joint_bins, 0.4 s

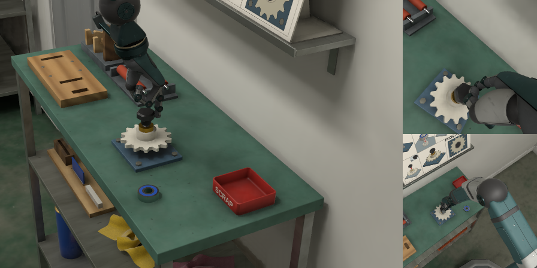R joints -3 66 93 7 0, 570 41 120, -39 -2 -92, 92 5 -39, 0, tips 33 78 94, 25 113 120, 6 40 64. Torso joints 889. Camera 245 -1117 789, 33 79 -52, 93 -36 3

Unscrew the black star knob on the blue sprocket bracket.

119 124 141 114 128 0 128 128 128 130 129 127 128 128 128 128
